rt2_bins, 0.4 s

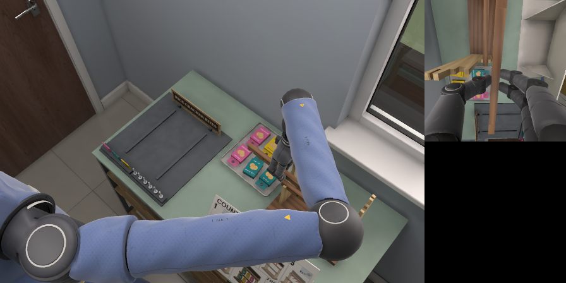R 712 -491 315, -5 2 -100, -98 21 5, 10, tips 0 -17 176, 15 16 178, -15 16 178. Base. Camera 18 -694 1620, 43 31 -85, 52 -85 -4

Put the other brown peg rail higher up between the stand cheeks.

0 137 56 153 128 128 128 255 128 128 128 128 128 128 128 128 128 128 128 128
